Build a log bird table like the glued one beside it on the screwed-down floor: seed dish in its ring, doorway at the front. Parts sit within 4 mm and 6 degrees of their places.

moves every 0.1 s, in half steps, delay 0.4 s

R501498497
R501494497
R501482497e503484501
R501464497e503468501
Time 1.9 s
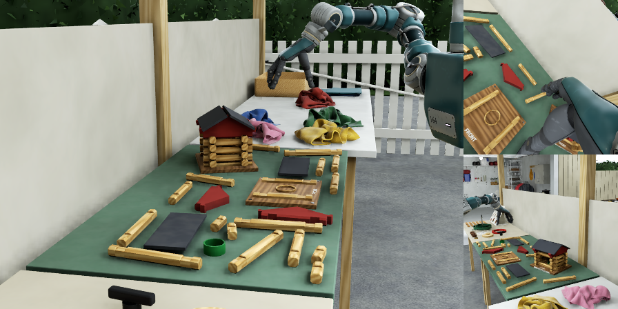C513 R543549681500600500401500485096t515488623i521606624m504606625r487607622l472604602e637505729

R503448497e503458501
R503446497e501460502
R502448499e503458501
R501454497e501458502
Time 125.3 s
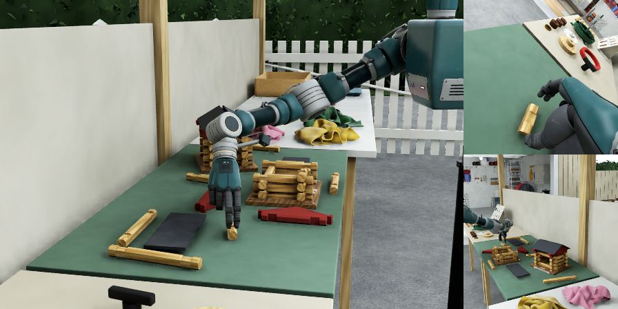C513 R499616583500600500505500400071t515504624i524590626m506590626r490540566l478539559e554559663

R504544507501498502500e499498489
R502538504e500494487
R503524501e502498486
hold
hold
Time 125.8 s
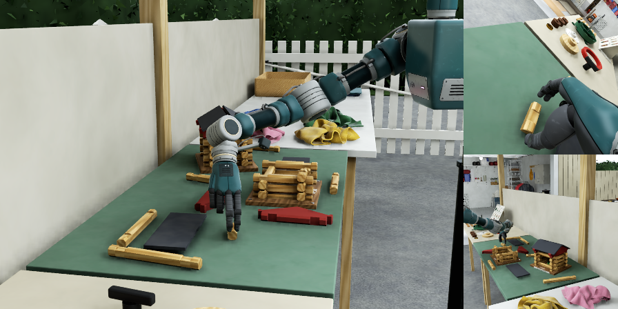C513 R499620584501600500506500400071t515504624i524590626m506590626r490540566l478539559e554559662

hold
hold
hold
R504498500
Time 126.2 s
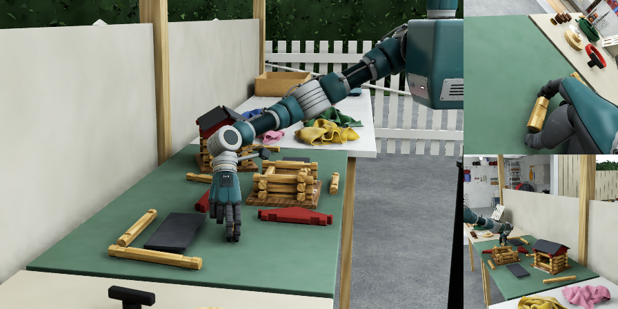C513 R499625584500600500507500400071t515504624i524590626m506590626r490540566l478539559e554559661

hold
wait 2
Rt500505500i500496500m500495500
hold
Rt500505500i500496500m500495500
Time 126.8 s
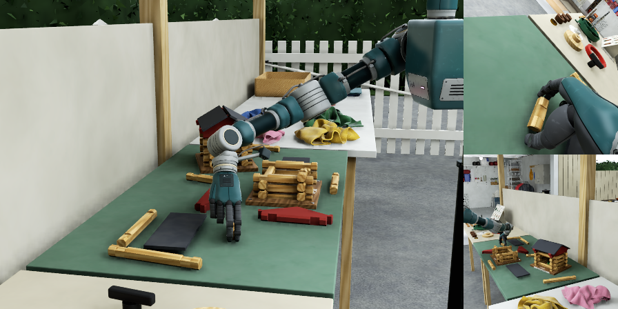C513 R499624584500600500507500400071t515504624i524590626m506590626r490540566l478539559e554559662

Rt500505500i500496500m500495500
Ri500496500m500495500
Rt500504500i500496500m500495500
Rt500499500i500495500m500500499
Rt500507500i500498500m500497499r500500499
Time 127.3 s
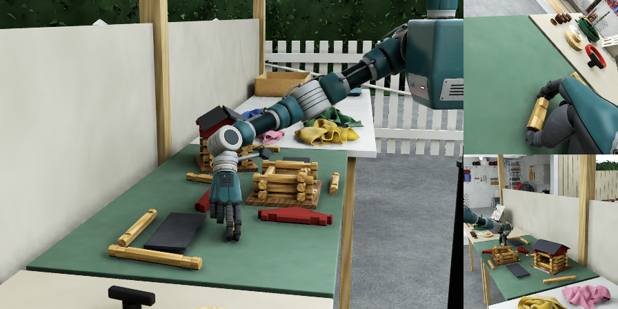C513 R499624584500600500507500400060t515509624i524584626m506584626r490540566l478539559e554559662

Rt501516499i499495500m500493499r500500497l501500498
R503498501t502523497i499492499m500490498
Rt501521497i499491499r500500497l501500497
Rt501521497i499489499m500488498r500500497
R504488498r500500497l501500498
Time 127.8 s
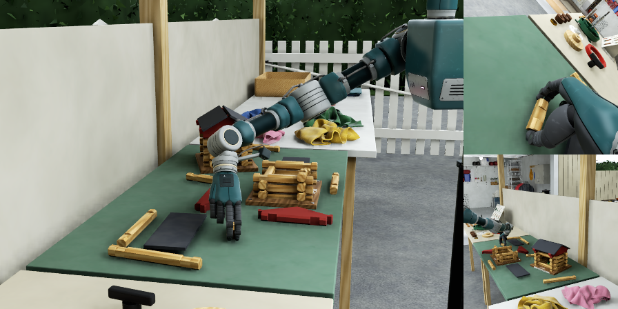C513 R499624584500600500507500400057t515510624i524582626m506582625r490540565l478539559e554559662

R504470498r500500497l500500498e490484512
R509450513e484480544
R524434540499502498500r500501497l500500498
R543432570499504498500
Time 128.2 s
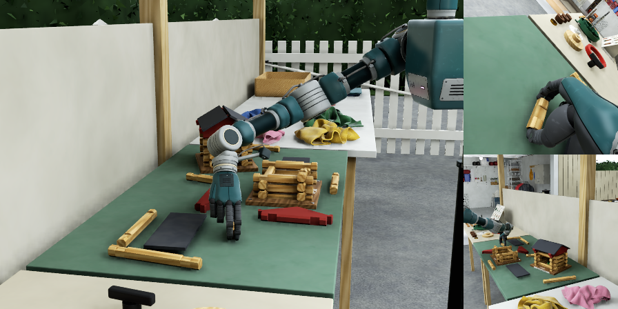C513 R499624584500600500507500400055t515512624i523582626m506582625r490540562l479539556e554559662

R558442594497506499500l500501498
R566458608500506500500
R568468611499508498500r499501499e535492639
R568472611499508498500e545486632
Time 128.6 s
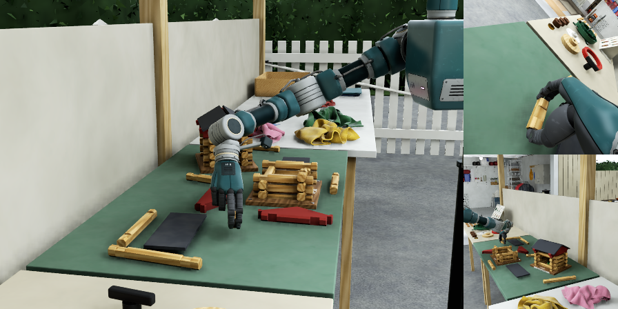C513 R502614589500600501506501400055t515512624i523582626m506581625r490540558l479540553e551556679

R569476613501510497500r500501499l500501499e553482626
R569478613501510497500
R567478614502510499500
R567478614500510500500t500521497i500490499r499501499
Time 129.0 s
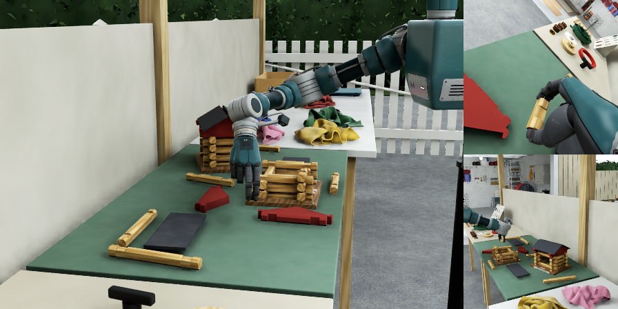C513 R514606611499600500501500400055t515512624i523582626m506581625r490541557l478540552e558554708

R567478614502510499500
R567478614501510497500
R567478614501510497500
R567480614500510500500
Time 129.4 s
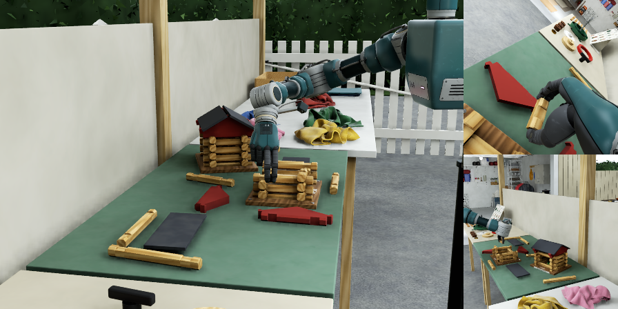C513 R528601635499600500493500400055t515512624i523582626m506581625r490542556l478541551e573549732

R567484614502508499500
R564494611502508499500
R561508606502506499500
R550524583502504499500
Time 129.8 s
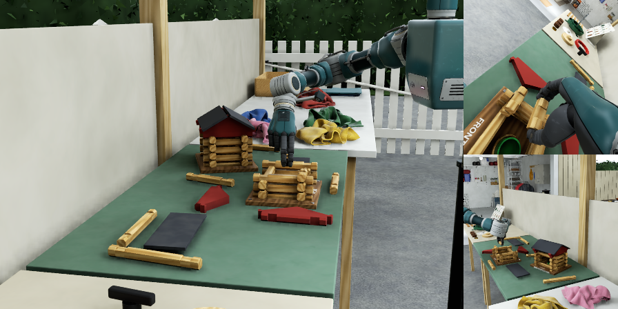C513 R541597659500600500486500401055t514512624i524582626m506582625r489542556l478541551e594540750

R530536548502502499500
R512534519
R502518504
Rt502521497r500501500
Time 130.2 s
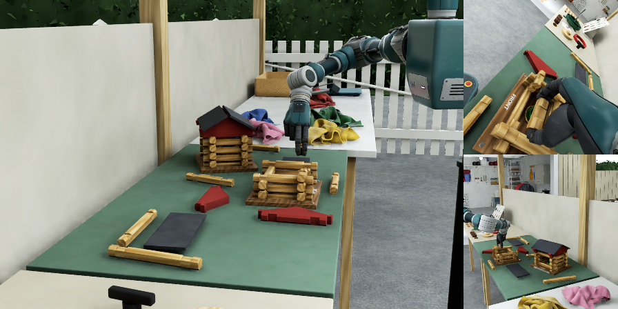C513 R554597681499600500481500402055t514512624i524582626m506582625r489542556l478541551e615526759

hold
hold
hold
hold
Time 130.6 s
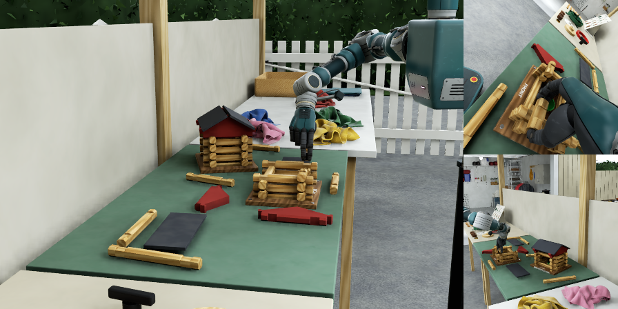C513 R556602685500600500481500402055t514512624i524582626m506582625r489543556l478541551e617526759

R502500495
hold
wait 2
R501502497
R504506498
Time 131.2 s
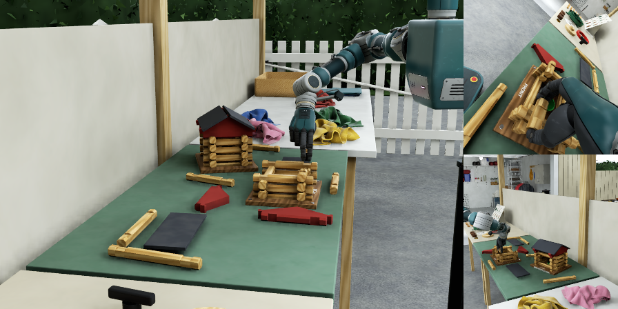C513 R556602685500600501481501402055t515512624i524582626m506581625r490543556l478541551e616526759

R505510497501500502500
R504510498
R504510498501498502500
R501512497
R503512496
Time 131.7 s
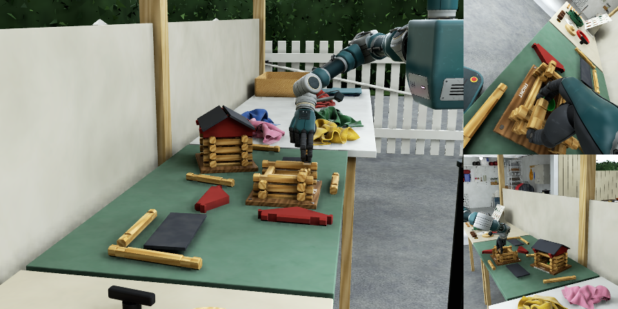C513 R556604685500600501481501402055t515512624i524582626m506581625r490543556l478541551e616526759

R503512496
R502510499
R502510499
R502508499
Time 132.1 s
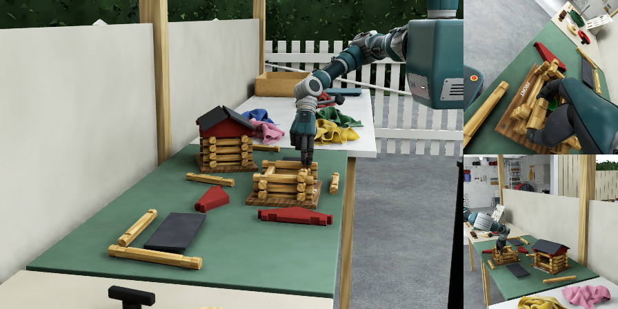C513 R556606685499600501482501402055t515512624i524582626m506581625r490543556l478541551e616527759

hold
hold
R504502498t501511499i499495500m500494499
R503500496t500501500i500500501m500499500
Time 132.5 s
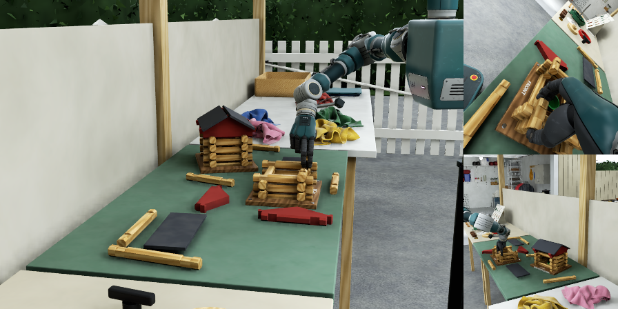C513 R556608685499600501481501402055t515512624i524582626m506581625r490543556l478541551e615528759

Rt500499500i500501500m500501500
Rt500499500i500501500m500502500
R502500499t500499500i500502499m500502500
Rt500498500i500503500m500503500
Rt500494500i500506500m500506500r500498503l500500502
R503496496t500495500r500497504l500499503
R503486496r500498507l501498506
R503470496
